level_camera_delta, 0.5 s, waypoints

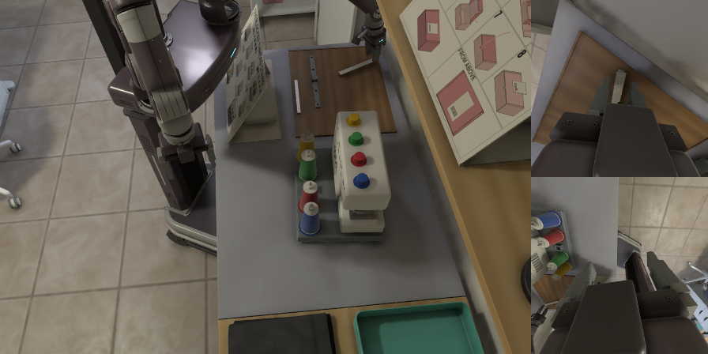R -221 853 601, 0 100 0, -96 0 -29, 94. L 363 1172 1337, 12 99 6, 44 0 -90, 35. Base. Camera 1226, -4 83 55, 100 5 0

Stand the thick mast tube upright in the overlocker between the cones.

R500500500500500500500 L500528500 B500500500
